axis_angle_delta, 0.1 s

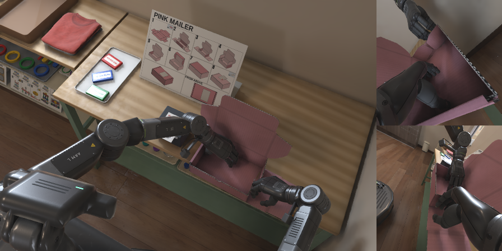R 489 -278 789, -11 21 -97, 32 93 17, 21, tips 15 29 124, 21 65 125, 4 65 125, -13 65 122, -28 67 109. L 580 -86 757, 18 -2 -98, 0 100 -1, 84, tips 15 3 124, 21 -96 126, 4 -96 126, -12 -97 121, -27 -96 107. Base. Camera -8 -250 1924, 48 24 -84, 47 -88 1

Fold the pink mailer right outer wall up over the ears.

right position: 1.9 2.3 0.1; rotation: -0.75 -0.35 -0.57 0.1; gripper: 2.1; thumb: 0.0 0.0 0.0; middle: 0.0 0.0 0.0; little: 0.0 0.0 0.0
left position: -0.2 0.3 -1.3; rotation: -0.96 0.24 0.16 0.5; gripper: 6.9; thumb: 0.5 -0.8 0.1; index: -0.1 0.5 0.1; middle: 0.0 0.0 0.0; little: 0.0 -0.2 0.0
base: 0.0 0.0 0.0
